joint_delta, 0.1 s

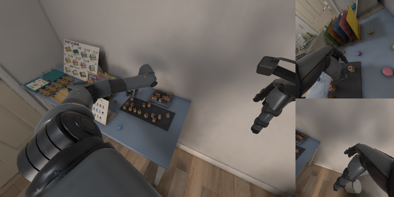R joints 94 67 -55 120 -99 94 -107, 441 -52 382, 0 0 -100, 100 0 0, 96, tips 17 -13 122, 29 106 123, 6 107 125, -18 107 121. L joints 28 65 -38 88 54 -114 152, 481 517 61, -1 0 -100, 70 -72 0, 11, tips 17 -27 123, 25 -66 125, 6 -44 75, -13 -40 67. Torso joints 665. Camera 112 53 621, 53 45 -72, 65 -76 0

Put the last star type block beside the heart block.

R500500500500499500500500 L496501500499498506499499t500499500i500500500m500500500r500500500
